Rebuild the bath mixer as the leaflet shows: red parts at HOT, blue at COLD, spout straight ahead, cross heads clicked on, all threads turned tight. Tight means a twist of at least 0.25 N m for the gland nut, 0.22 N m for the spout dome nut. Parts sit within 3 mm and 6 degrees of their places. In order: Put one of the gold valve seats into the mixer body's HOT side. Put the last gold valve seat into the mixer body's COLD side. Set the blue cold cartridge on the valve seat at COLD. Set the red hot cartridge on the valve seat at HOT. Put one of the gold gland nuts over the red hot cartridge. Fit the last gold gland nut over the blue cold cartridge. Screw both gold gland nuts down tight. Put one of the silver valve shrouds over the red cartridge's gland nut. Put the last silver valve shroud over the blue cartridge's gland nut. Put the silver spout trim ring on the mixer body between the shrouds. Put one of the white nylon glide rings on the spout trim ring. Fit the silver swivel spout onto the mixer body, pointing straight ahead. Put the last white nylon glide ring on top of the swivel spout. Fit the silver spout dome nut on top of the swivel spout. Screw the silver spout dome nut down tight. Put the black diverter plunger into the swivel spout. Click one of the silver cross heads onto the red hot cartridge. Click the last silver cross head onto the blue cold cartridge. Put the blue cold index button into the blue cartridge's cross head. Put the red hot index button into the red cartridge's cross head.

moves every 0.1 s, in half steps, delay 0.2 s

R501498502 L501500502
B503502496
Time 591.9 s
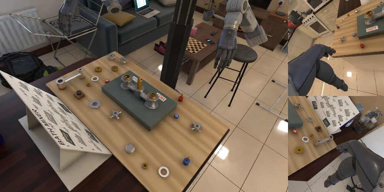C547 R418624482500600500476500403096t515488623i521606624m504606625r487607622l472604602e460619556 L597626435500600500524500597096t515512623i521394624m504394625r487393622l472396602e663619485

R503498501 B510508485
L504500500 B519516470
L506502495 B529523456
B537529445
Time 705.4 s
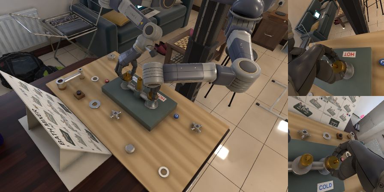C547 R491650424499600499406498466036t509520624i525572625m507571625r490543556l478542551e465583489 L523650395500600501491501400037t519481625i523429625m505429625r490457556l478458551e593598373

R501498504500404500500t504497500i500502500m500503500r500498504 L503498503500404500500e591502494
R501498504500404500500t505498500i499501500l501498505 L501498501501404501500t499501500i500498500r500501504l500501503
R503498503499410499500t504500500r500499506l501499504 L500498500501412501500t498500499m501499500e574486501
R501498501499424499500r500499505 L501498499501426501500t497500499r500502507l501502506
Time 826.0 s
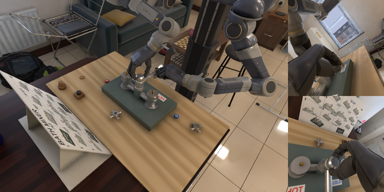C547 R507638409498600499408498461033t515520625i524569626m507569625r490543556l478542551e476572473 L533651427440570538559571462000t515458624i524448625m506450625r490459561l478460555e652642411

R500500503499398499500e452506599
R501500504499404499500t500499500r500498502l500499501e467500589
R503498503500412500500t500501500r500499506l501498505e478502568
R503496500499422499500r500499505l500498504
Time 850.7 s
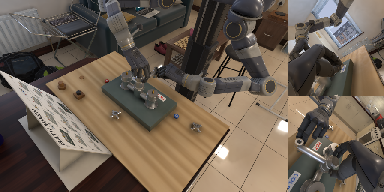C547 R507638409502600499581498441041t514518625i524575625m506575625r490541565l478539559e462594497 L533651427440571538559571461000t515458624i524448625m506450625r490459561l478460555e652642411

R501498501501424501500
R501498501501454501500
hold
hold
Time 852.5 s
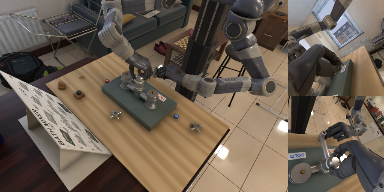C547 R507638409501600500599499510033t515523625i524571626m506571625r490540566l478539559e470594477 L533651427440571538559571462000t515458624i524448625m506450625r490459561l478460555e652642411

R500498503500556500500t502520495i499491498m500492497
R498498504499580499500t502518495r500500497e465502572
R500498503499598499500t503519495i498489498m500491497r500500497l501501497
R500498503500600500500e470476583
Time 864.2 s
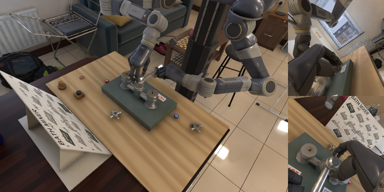C547 R507638409499600498440498420044t512517624i524576626m506577626r490541559l478540554e466591486 L533651427440571538559571462000t516458624i524448625m506450625r490459561l478460555e652642411

Rt501501500
Rr500500502l500500502
Rr500500502
Rl501500502
hold
R500500503500498500500
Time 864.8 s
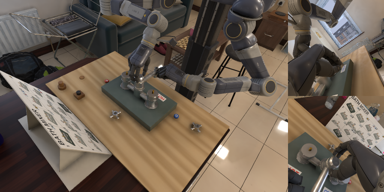C547 R507638409499600498440498420042t515519624i524575626m507575626r490540566l478540558e466591486 L533651427440571538559571462000t516458624i524448625m506450625r490459561l478460555e652642411

Rl500500501
R500500503500486500500
R503498503500464500500
R501498504500442500500
R498498504500424500500e480512564
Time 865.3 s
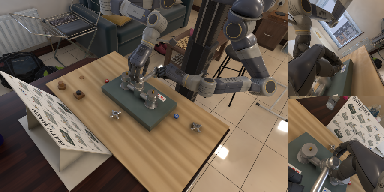C547 R507638409499600499444499417042t515519624i524575626m507575626r490540566l479540559e465591487 L533651427440571538559571462000t516458624i524448625m506450625r490459561l478460555e652642411

R498498504499422499500
R499496501497432500500e489510545
R500498500497454500500
R500500500499480499500
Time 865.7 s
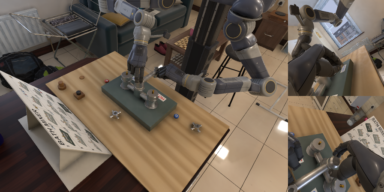C547 R507638410500600499492499400042t515519624i524575626m507575626r490540566l479540559e461594499 L533651427440571538559571462000t516458624i524448625m506450625r490459561l478460555e652643411

hold
R500498503500500500500
hold
Rt500505500i499494500m500494500
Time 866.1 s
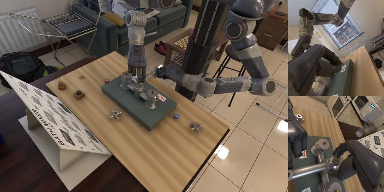C547 R507638409501600498513498401042t515519624i524575626m507575626r490540566l479540559e461595502 L533651427440571538559571462000t516458624i524448625m506450625r490459561l478460555e652642411

R501500504500500503500
Ri500494500m500494500
Rt500504500i500499500m500499499
R501500504500504500500t501506499i500495499m500495498
R501500504500514500500t502521495i499489497m499488496r500500498l500500498
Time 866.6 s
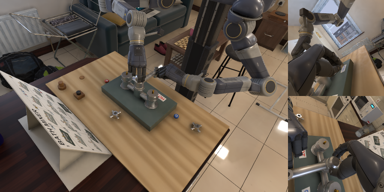C547 R507638410500600498513498401034t515522624i524571626m507571626r490540566l479540559e461595502 L533651427440571538559571462000t516458624i524448625m506450625r490459561l478460555e652642411

R503500503501524499500t504533488i498482495m499481493r500500497
R503498503500532500500t504535486i497480494m499480492l501500497
R501498504500538500500t506536486i497480494m499479492r500500497
R500498503500540500500r500500497l501501498e507484472
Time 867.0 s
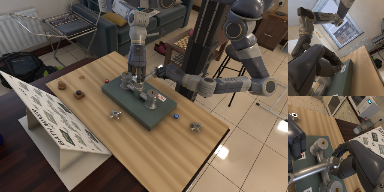C547 R507639410500600499503499400029t514525624i524569625m506570625r490540564l478540558e461594501 L533651427440571538559571462000t516458624i524448625m506450625r490459561l478460555e652642411

R497498503500540500500t510535486l500500498
R497498503501540501500t513536485m499478491r500500497l500500498
R496498504501536501500
R496498504500532500500t518536485r500501497l500501498
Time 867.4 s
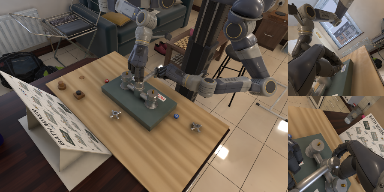C547 R508639409500600498475498403027t507526623i526567625m506570626r490540561l479540555e462592496 L533651427440570538559571462000t516458624i524448625m506450625r490459561l478460555e652642411

R494498505500522500500
R494498505501512501500t521536485l500501498
Rt522536485r499501498
Ri495480493m499480492l500501499
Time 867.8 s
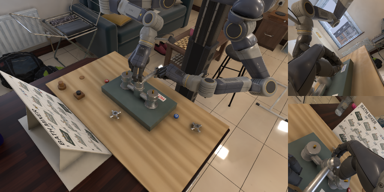C547 R508639409499600498456498410027t505526623i526566625m507570626r491541558l479541553e464592491 L533650427440570538559571462000t516458624i524448625m506451625r490459561l478460555e652642411

hold
Rt510519495i497489497m500491497
Rt499500500i500499500m501501500r501500501l500499500
Rt499499500i500501500m501502500
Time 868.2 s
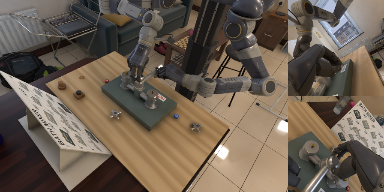C547 R507639410499600499454499411026t509526624i526568626m505567625r490542556l478542551e464591490 L533650427440570538559571462000t516458624i524448625m506451625r490459561l478460555e652642411

Rt500498500i500502500m500503500
Rt501497500i500503500m500503500
R503498503t503492500i499507500m500507500r499499502l501500501
Rt506493500i498505499m501507499l501499503
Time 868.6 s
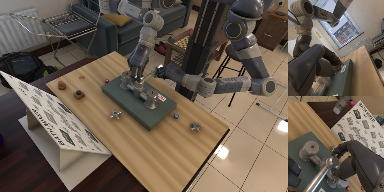C547 R507638410499600499454499411032t507524624i527571626m505571626r491542557l478541551e464591490 L533651427440571538559571462000t516458624i524448625m506451625r490459561l478460555e652642411

Rt505496501i498502500m501503500r500499506
Rt504500501m501499500l500499506
Rt502502500i499499500r500500503
Rr500500502
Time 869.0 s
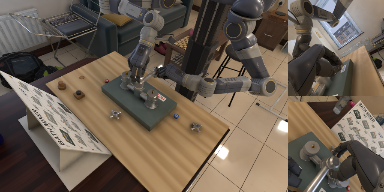C547 R507638410499600499454499411044t513517624i525576625m506577625r490540561l479540554e464591490 L533651427440571538559571462000t516458624i524448625m506451625r490459561l478460555e652642411

Rt501501500r500500502l500500502
hold
Rr500500502
hold
R501492501 L510500496
R501482501 L528500486
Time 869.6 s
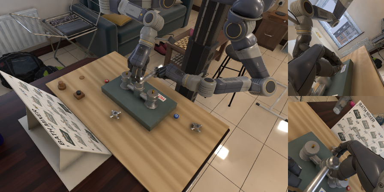C547 R507638410499600499454499411041t515519624i524575625m506575625r491540565l478539559e464591490 L533651427440571538559571461000t516458624i524448625m506450625r490459561l478460555e652642411

R501472504e497484500 L539498481
R503468503e499478501 L541498480
R501476501 L530500486
R499488501 L513500494
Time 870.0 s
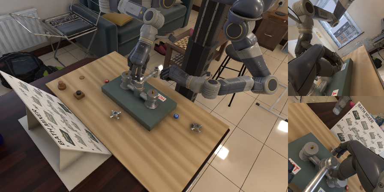C547 R507635410499600499454499411041t515519624i524575625m506575625r491540566l478539559e464589490 L538650424440570538559571462000t516458624i524448625m506450625r490459561l478460555e655641414

hold
hold
hold
Lt500498499i500498500
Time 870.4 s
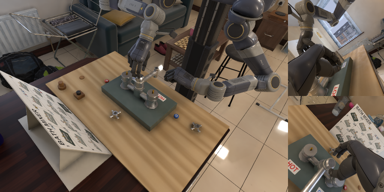C547 R507632410499600499454499411041t515519624i524575625m506575625r491540566l478539559e464587490 L542650422440570538559571462000t516458624i524448625m506450625r490459561l478460555e658640416

L503500503t499510502i500486504m499506493
Lt499526504i498467504m498513476r500500502
Lt498542501i495461501m499510460l500500502
Lt501537499i494467497m501500461r500499503l501502503
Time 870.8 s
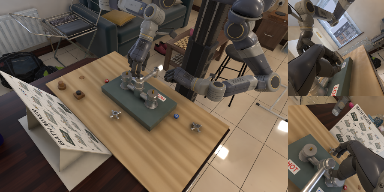C547 R507632410499600499454499411041t515519624i524575625m506575625r491540566l478539559e464587490 L542651422440571538559571461001t516463625i524439628m506454621r490459561l478460555e658640416

Lt501526496i495477495m501494475r500500502l500501504
Lt500517496i495487496m501495490r500500502
hold
Lr500501501
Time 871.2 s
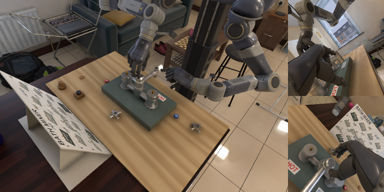C547 R507632410499600499454499411041t515519624i524575625m506575625r491540566l478539559e464587490 L542651422440571538559571462062t516505625i518399625m506458576r490459564l479461559e658640416

Li500499500r500501501
R500488503t500505500i500495500m500495500 L505500493499498496500t500489501i500508501r500501501
R500468503500498500500 L514502479496496490500i500512502
R474472501500496500500t500502500i500498500m500498500 L528506462492496485500t500487501i500512501e518468475
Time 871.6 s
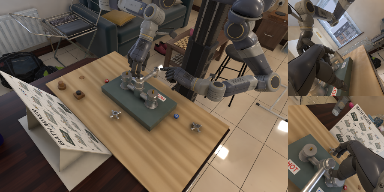C547 R507632410499600499454499411041t515519624i524575625m506575625r491540566l478539559e464587490 L542651422440571538559571462071t515512623i515395624m506457575r490460565l478461559e658640416

R433502501499492499500t501510498i499496499m500496498r500500499l501500499 L540510443488494478500t500488500
R404532501499488499500t500502500i500499500m500498500r499500500l501500500e478532574 L546512426486492472500t500488500i500502498
R392548503500488500500t501508498i499496499m500496499r500500499l500500499e483536571 L550514418485492468500t500488500i500506499
R389554503499490501500t500497501i500502501m500501501r500500501l500500501e489540566 L553516415483492467500t500489500i500509500
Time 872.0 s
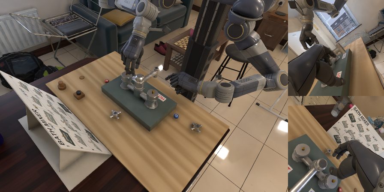C547 R498630409499600499458499409028t515527624i524569625m506570624r490540566l479539559e462587495 L549653411449581530570559460046t515495625i515410626m506457575r490460566l478461559e662634411

R391556501497490500500i500501501e496540552 L556516412482490465500t500490500i500511500
R392554500499490501500m500501501e499538541 L557516414482490465500t500493500i500511500
R391554501499490501500e501534531 L557516414483490467500t500499500i500506500
R391554501500490500500 L553516418483490467500t500498500i500506500
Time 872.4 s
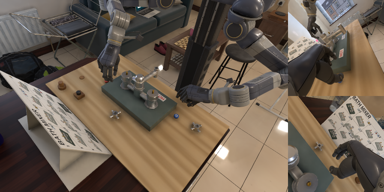C547 R473642409500600499465499406029t515526624i524570626m506569625r490540566l479539560e460596510 L561657390470594516585534459028t515482625i515420626m506457575r490460566l478461559e666620403

R391554501500490500500 L545518427483492467500t500497499i500506499m500500499e493442466
R397550502499490501500 L534518445487494474500t501486497i501516497m500500497r500500498l501500498
R402548502499490501500 L520522469492496485500t500496499i500505499m500500499r499500500l501500500
R421540501499492501500 L509518489495498494500t500503501i500496501m500500501r500500501
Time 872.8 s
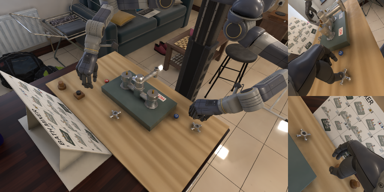C547 R449654409500600499473499404029t515525625i524570626m506569626r490540566l479539560e461603514 L573661372493600503593507463020t515478624i515429625m506457574r490460566l478461559e666607396

R446528503499494501500 L504508499l500500501
R470514503
R489504502 L503498503500500500500
R499498501499500501500
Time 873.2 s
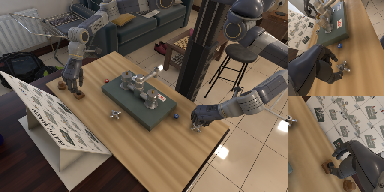C547 R434662410500600498478499402029t515525625i524570626m506569626r490540566l479539560e462609511 L575664369498600500593502464020t515478624i516428626m506457574r490460566l479461559e665605395

R501498501
hold
R500508503
R501524504
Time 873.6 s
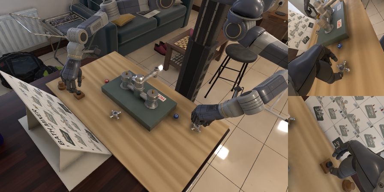C547 R433662410500600498478498402029t515525625i524570626m506569626r490540566l479539560e462610510 L575664369498600500593502464021t515479625i516428626m506457574r490460566l479461560e665605395

R501532504e503510495
R501530504
R501518504
R503508503 L500500503
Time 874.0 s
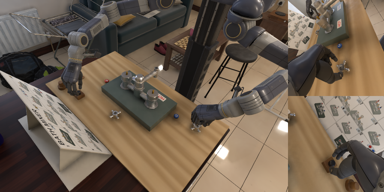C547 R433668410500600498478498402029t515525625i524570626m506569626r490540566l479539560e463611510 L575664369498600500593502464021t515479625i516428626m506457574r490460566l479461560e665605395

hold
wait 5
R501496501
hold
hold
